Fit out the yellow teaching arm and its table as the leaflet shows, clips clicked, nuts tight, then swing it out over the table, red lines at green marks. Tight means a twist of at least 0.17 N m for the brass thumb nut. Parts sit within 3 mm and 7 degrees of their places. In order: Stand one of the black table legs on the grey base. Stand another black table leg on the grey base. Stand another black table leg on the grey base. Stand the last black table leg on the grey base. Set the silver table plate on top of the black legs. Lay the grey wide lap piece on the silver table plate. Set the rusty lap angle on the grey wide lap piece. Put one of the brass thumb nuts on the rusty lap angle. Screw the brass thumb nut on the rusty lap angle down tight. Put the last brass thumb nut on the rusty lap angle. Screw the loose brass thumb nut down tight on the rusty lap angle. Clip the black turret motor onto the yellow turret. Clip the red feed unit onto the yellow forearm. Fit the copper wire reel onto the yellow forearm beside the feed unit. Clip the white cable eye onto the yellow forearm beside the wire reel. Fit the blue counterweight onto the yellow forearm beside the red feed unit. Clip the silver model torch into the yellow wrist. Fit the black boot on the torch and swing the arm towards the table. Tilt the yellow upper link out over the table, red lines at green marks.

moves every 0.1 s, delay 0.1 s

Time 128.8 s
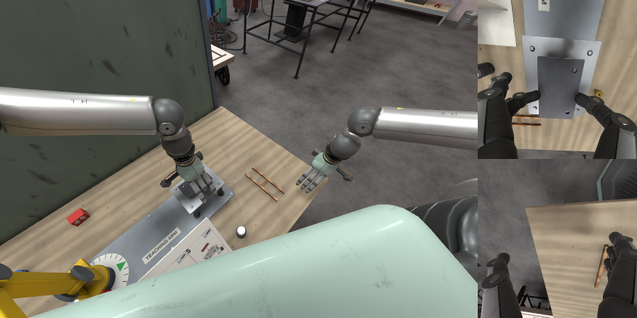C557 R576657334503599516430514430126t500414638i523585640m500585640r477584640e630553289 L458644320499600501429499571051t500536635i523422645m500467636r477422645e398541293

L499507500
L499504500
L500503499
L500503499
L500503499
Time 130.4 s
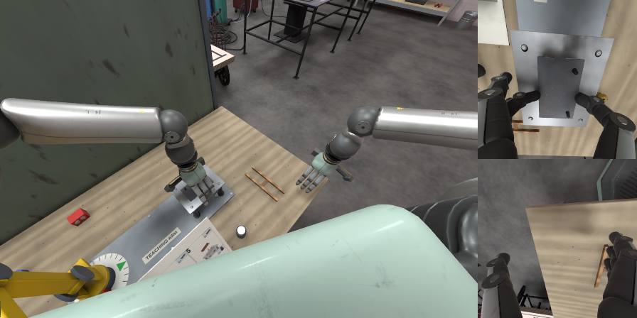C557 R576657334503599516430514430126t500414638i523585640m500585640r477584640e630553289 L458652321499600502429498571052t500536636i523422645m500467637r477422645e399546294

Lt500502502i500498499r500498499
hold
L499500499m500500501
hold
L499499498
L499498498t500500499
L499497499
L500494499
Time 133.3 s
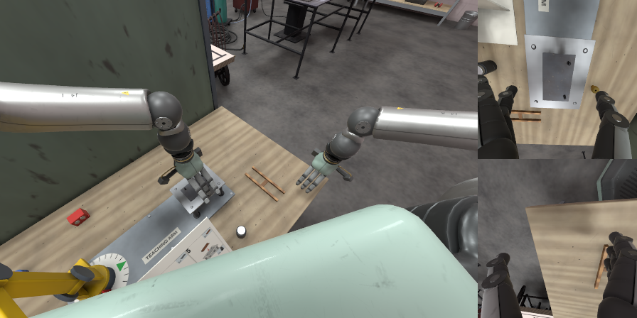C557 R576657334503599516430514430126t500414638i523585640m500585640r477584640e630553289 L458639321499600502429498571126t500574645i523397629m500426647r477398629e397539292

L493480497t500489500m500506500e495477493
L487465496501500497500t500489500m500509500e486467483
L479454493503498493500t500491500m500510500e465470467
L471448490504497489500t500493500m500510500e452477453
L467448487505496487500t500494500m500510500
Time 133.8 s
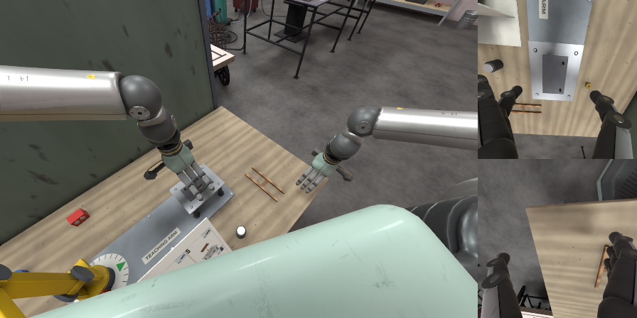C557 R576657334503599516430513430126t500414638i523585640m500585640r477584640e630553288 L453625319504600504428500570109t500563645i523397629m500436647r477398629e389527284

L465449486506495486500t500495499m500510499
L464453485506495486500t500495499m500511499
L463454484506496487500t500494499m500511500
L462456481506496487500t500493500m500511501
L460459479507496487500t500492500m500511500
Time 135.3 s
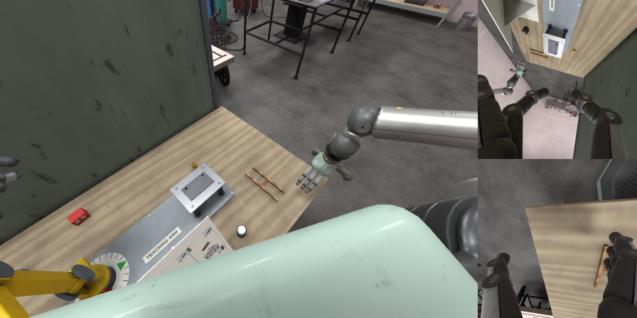C557 R576657335503599516430514430126t500414638i523585640m500585640r477584640e631553290 L394567287557570543427520565034t500530645i523397629m500479647r477398629e357553191

L488495488502501499500t500497500i500501500m500499500r500499500e505495488
L487494487503501499500t500496501m500496502e506494486
L481497481504501499500t500498500m500499501r500499499e510493480
L472497472505502500500t500490497i500500499m500515494r500502502e514486473
L466497464507504500500t500499500i500498498m500497500r500499499e519476468
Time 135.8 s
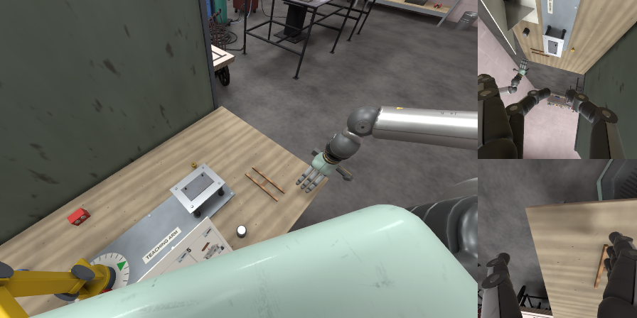C557 R576657335503599516430514430126t500414638i523585640m500585640r477584640e631553290 L386565279559567545428517568024t500524645i523402633m500482646r477398630e361549181

L465502459507506502500i500498498e521468471
L464506455508507504500e523460476
L465512452507508506500r500498498e524452483
L468516451506509508500e522447494
L473519455505510509500e521444505
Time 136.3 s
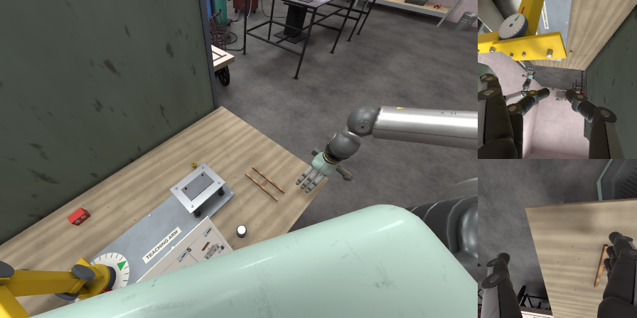C557 R576657335503599516430514430126t500414638i523585640m500585640r477584640e631553290 L366567257561563548436504576025t500522645i523405635m500479646r477399631e373530167

L478522458504511509500r500497497e521443514
L481526456503512511500e516454518
L482530452503513513500
L485534451502514514500
L487537452501514514500
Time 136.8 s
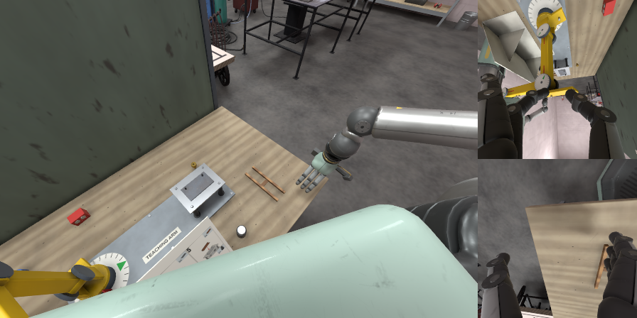C557 R576657335503599516430514430126t500414638i523585640m500585640r477584640e630553290 L352581233557571541454486588026t500522645i523405635m500479646r477399631e382505173

L492539455500514515500
L495540456499515516500
L499541458498515516500
L502543458497515516500
L504543460497514516500
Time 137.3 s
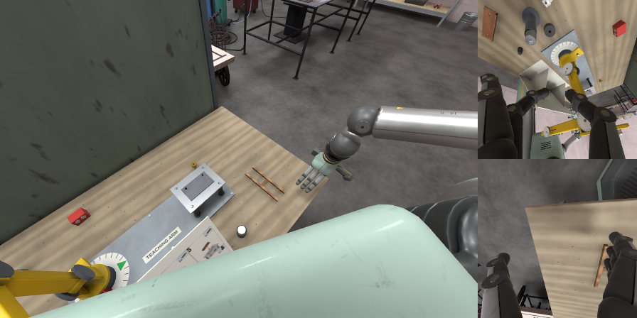C557 R576657335503599516430514430126t500414638i523585640m500585640r477584640e631553290 L348604208545585527486477596026t500522645i523405635m500479646r477399631e384502172

L507544462496514516500
L510546463495515516500
L512546464495514516500
L514547466496513515500
L516547468495513515500
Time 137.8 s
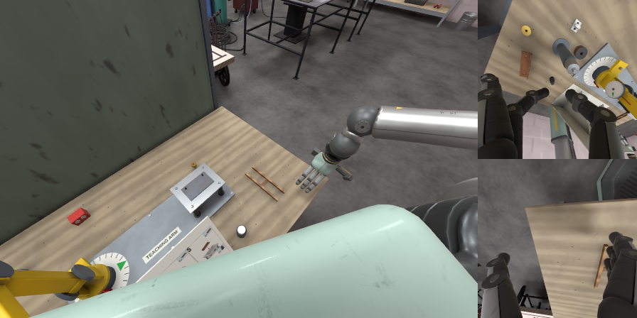C557 R576657335503599516430514430126t500414638i523585640m500585640r477584640e631553290 L351629187523597511519485597026t500522645i523405635m500479646r477399631e388504166

L518547471495512514500
L519547472496511512500e490514498
L518543476497508508500e485518501
L515537482498504504500
L510530489499501502500
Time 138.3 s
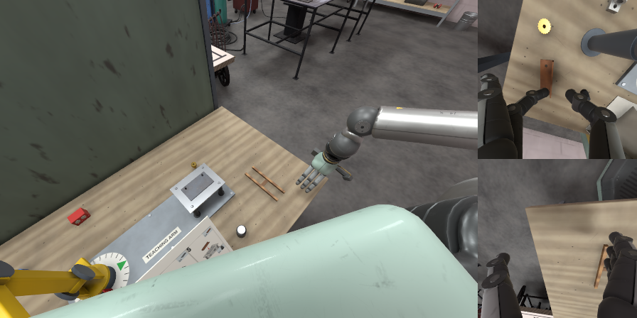C557 R576657335503599516430514430126t500414638i523585640m500585640r477584640e630553290 L359656171503600501541498591026t500522645i523405635m500479646r477399631e385512163

L506522493
L503512496
hold
hold
hold
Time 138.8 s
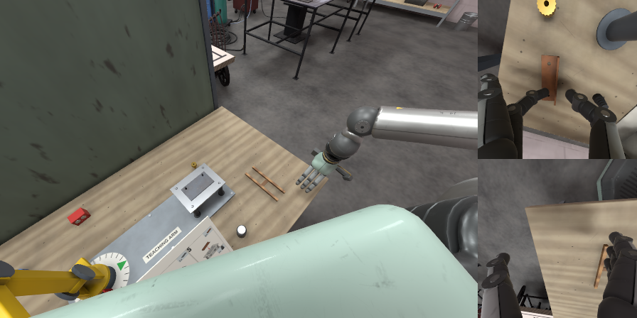C557 R576657335503599516430514430126t500414638i523585640m500585640r477584640e631553290 L362666168501600500542499591026t500522645i523405635m500479646r477399631e381520162

hold
L501500500
hold
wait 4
L501507498
L502514496500501501500
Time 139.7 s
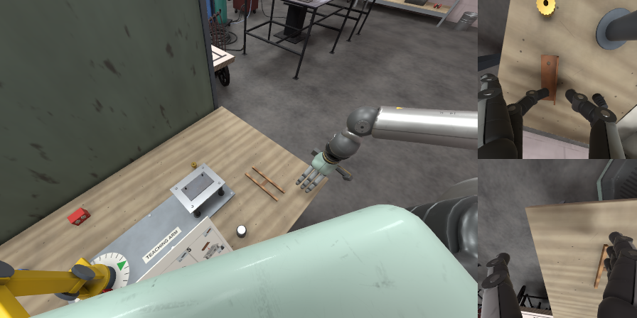C557 R576657335503599516430514430126t500414638i523585640m500585640r477584640e630553290 L362666168501600500542500591026t500522645i523405635m500479646r477399631e381520162

L502517496e495514498
L501517497t500499500i500493494m500501500r500498498e495516498
L501516499t500496500m500504500
L501514499
L501508500t500496500m500504500
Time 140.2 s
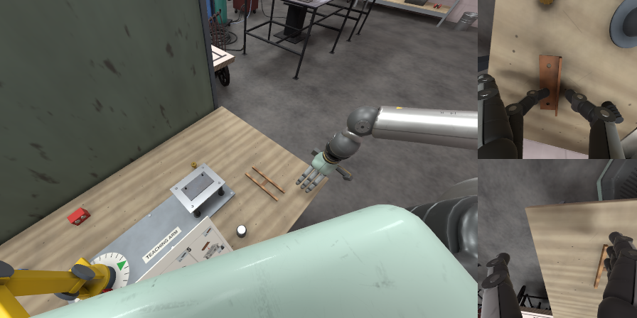C557 R576657335503599516430514430126t500414638i523585640m500585640r477584640e631553290 L363675167500600500543500590022t500521645i523401633m500481646r477400631e378527162

L500502500t500499500
Lt500492497i500499499m500513495r500499499
Lt500498500i500497497m500501500r500497497
Lt500497501m500502502r500497497
Lt500498502m500499503
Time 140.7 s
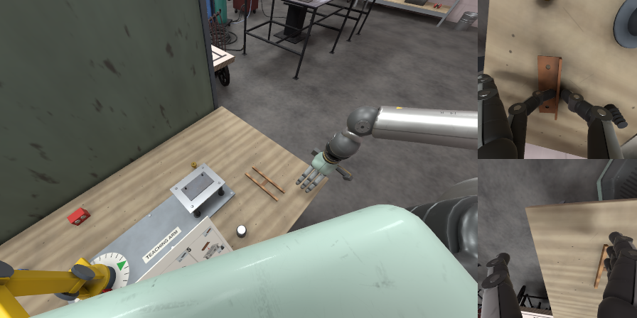C557 R576657335503599516430514430126t500414638i523585640m500585640r477584640e631553290 L363677167500600500543500590009t500515644i523401632m500488645r477401632e376529163

Lt500497501i500497497m500503501
Lt500495500m500505500
Lt500495500m500506500
Lt500495500m500505500
Lt500497499m500504498
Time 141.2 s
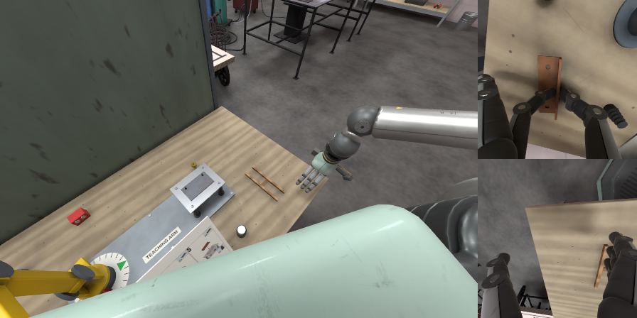C557 R576657335503599516430514430126t500414638i523585640m500585640r477584640e631553290 L363677167500600500543500590001t500511645i523401633m500492647r477401632e376529163

Lt500489495i500498499m500517491r500499499
L500500499t500482490i500502501m500528483r500502502
L500499499t500479487i500505504m500532479r500505504
L500495499t500479488i500506505r500506504
L501490500t500479488i500507505r500506504
L501483500i500507505m500532479r500506504
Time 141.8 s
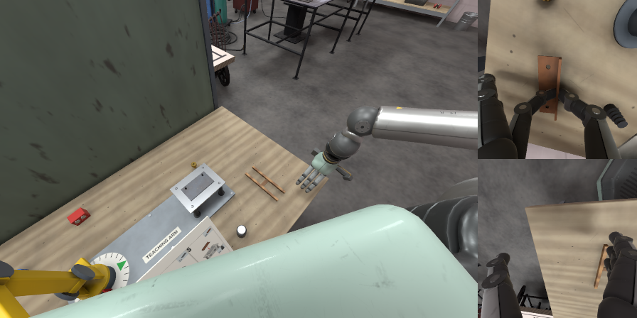C557 R576657335503599516430514430126t500414638i523585640m500585640r477584640e631553290 L363676167500600500543500590000t500509644i523404635m500494646r477406636e377529162

L500479499t500480489r500507504
L500478500501500500500i500505503r500507504
L500481500e511485496
L501489499r500506503
Li500503502
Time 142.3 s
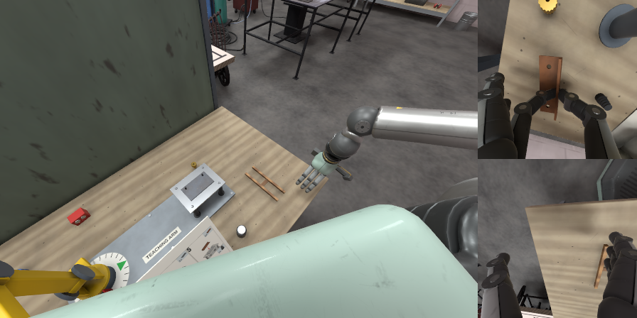C557 R576657335503599516430514430126t500414638i523585640m500585640r477584640e631553290 L363666167500600501543499590000t500509644i523414641m500494646r477415642e382520161

hold
L500499500r500504501
Li500500499r500503501
R501496500 L501495499
R501489500e500491500 L501489499i500501500e501489500
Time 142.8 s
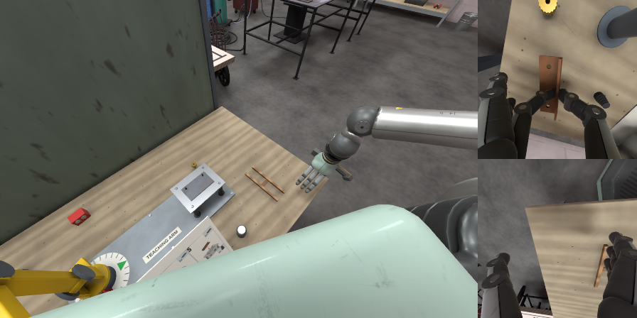C557 R576657335503599516430514430126t500414638i523585640m500585640r477584640e631553290 L363666167500600501543499590000t500509644i523417643m500494646r477422645e382520161

R500483499e500482500 L500482500i500504502e500482500
R500477499e500478500 L500477500i500506503e500477501
R500476499e501480499 L500476500e501476501
R500476500e501480499 L501476499e502477500
R501479499e500480500 L501478499e501479500
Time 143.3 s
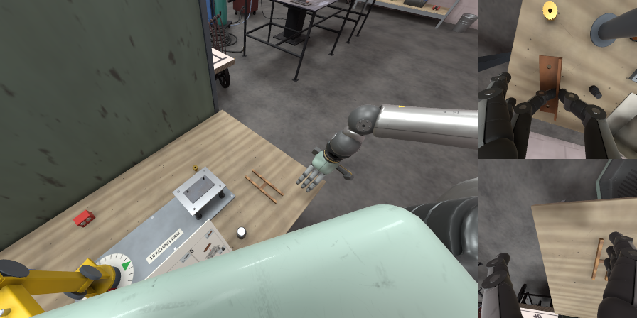C557 R576655335503599516430514430126t500414638i523585640m500585640r477584640e631553290 L363664167500600501543499590000t500509644i523421645m500494646r477422645e383518161

R501480500e500481500 L501479499e500480500
R501481499e500480500 L500480500e500480500
R501481500e500480501 L500480499e500481500
R500482500e500481501 L500481499e500481500
R501482499e500481500 L501480499e500481500
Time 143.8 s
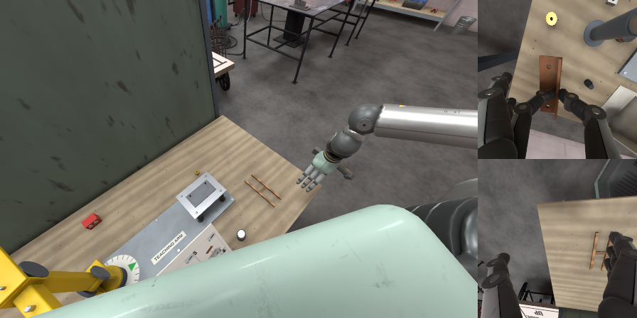C557 R576655335503599516430514430126t500414638i523585640m500585640r477584640e631553290 L363664167500600501543499590000t500509644i523422645m500494646r477422645e383518161

R501481500e500481500 L501480500e500481500
R501481500e500481500 L501480500e500481500
R500483500e499481501 L500483500e498483500
R500490499e499485502 L500490499e497490500
R500496499
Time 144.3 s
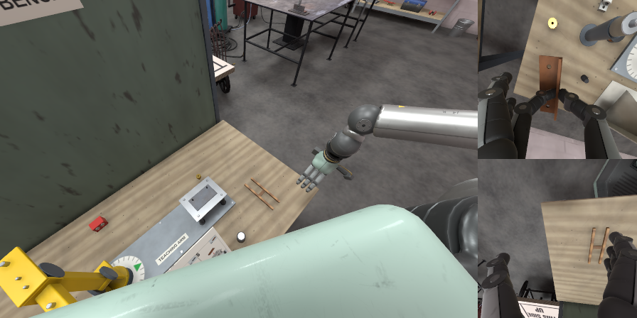C557 R576656335503599516430514430126t500414638i523585640m500585640r477584640e631553290 L363664167500600501543499591000t500509644i523422645m500494646r477422645e383518161

hold
hold
hold
hold
L488497501500499500500
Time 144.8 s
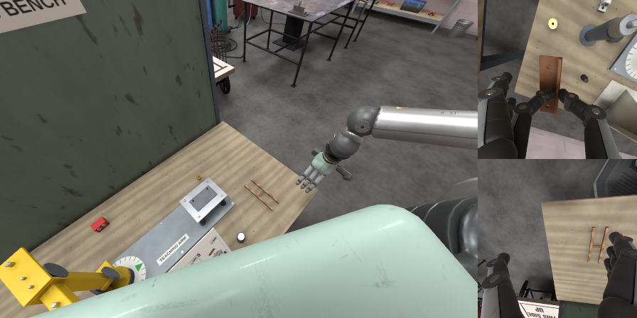C557 R576657335503599516430514430126t500414638i523585640m500585640r477584640e631553290 L363665167500600501543499590000t500509644i523422645m500494646r477422645e382519161

L473498502499498500500
L460507506499496500500
L452517511499495500500e478526511
L448522517499494500500e475533514
L449522522499494500500
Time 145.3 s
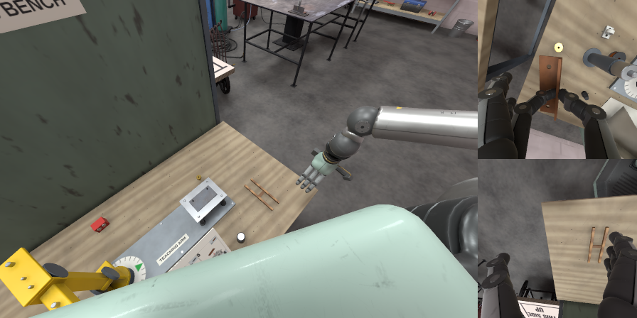C557 R576657335503599516430514430126t500414638i523585640m500585640r477584640e630553290 L344670171500600500537500593000t500509644i523422645m500494646r477422645e375526165

L454521528499493500500
L459519535499491501500
L465516542498490501500
L472513547498489501500
L481508552498488501500
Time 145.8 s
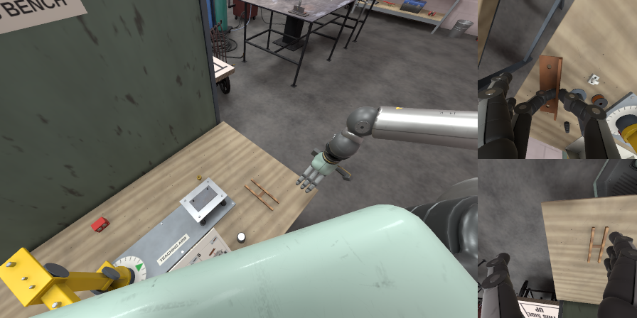C557 R576657335503599516430514430126t500414638i523585640m500585640r477584640e631553290 L321681190501600498521502598000t500509644i523422645m500494646r477422645e362543179

L490504556498487500500
L500500558498486500500
L508497557498486500500
L515493556498487501500
L521492555498488500500
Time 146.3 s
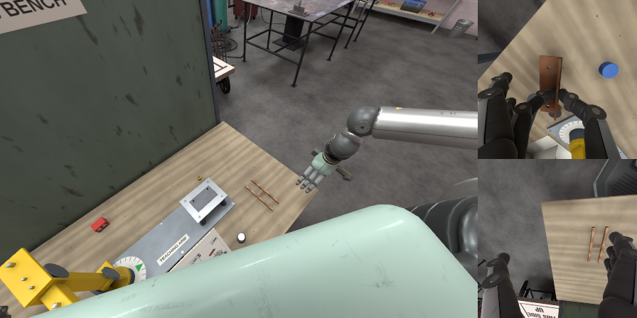C557 R576657335503599516430514430126t500414638i523585640m500585640r477584640e631553290 L319683221502600495495505600000t500509644i523422645m500494646r477422645e357553192

L525490552499489500500
L529489550499489500500
L532489549499489500500
L534489548499489500500
L536488545499490500500
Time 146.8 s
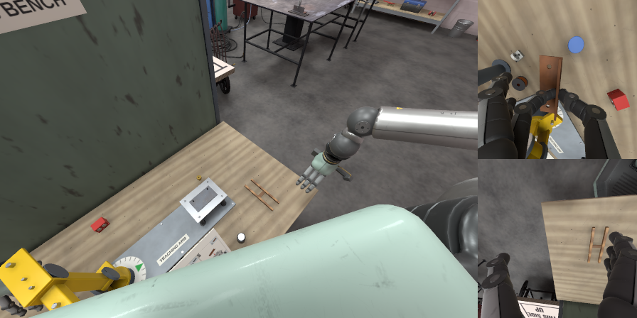C557 R576657335503599516430514430126t500414638i523585640m500585640r477584640e631553290 L334678250504600493473508596000t500509644i523422645m500494646r477422645e355557201

L539487544499491499500e496506527
L541488543499491499500
L542487542499492500500
L543489538498492500500
L544489538499492500500
